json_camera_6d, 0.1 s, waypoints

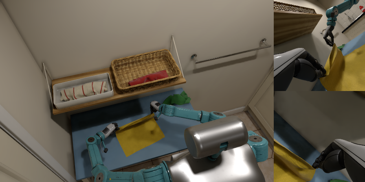R 109 145 1477, -17 53 83, -44 -80 42, 0, tips 9 51 121, 20 40 121, 3 57 129. L -134 261 1420, 42 12 90, -47 88 10, 0, tips 14 -48 123, 22 -49 125, 3 -48 125. Base. Camera 1386, -3 -61 -79
{"right": {"position": [0.109, 0.145, 1.477], "rotation": [-0.883, 0.291, -0.367, -0.436, -0.798, 0.416], "gripper": 0.000, "thumb": [0.009, 0.051, 0.121], "index": [0.020, 0.040, 0.121], "middle": [0.003, 0.057, 0.129]}, "left": {"position": [-0.134, 0.261, 1.420], "rotation": [0.774, 0.468, -0.426, -0.473, 0.875, 0.103], "gripper": 0.000, "thumb": [0.014, -0.048, 0.123], "index": [0.022, -0.049, 0.125], "middle": [0.003, -0.048, 0.125]}, "base": [0.000, 0.000, 0.000]}

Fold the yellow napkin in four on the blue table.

{"right": {"position": [0.130, 0.190, 1.454], "rotation": [-0.872, 0.312, -0.378, -0.431, -0.855, 0.289], "gripper": 0.001, "thumb": [0.020, 0.079, 0.104], "index": [0.018, 0.024, 0.112], "middle": [0.005, 0.036, 0.117]}, "left": {"position": [-0.114, 0.299, 1.403], "rotation": [0.680, 0.607, -0.411, -0.573, 0.790, 0.219], "gripper": 0.000, "thumb": [0.020, -0.080, 0.103], "index": [0.017, -0.023, 0.111], "middle": [0.006, -0.034, 0.117]}, "base": [0.000, 0.000, 0.000]}
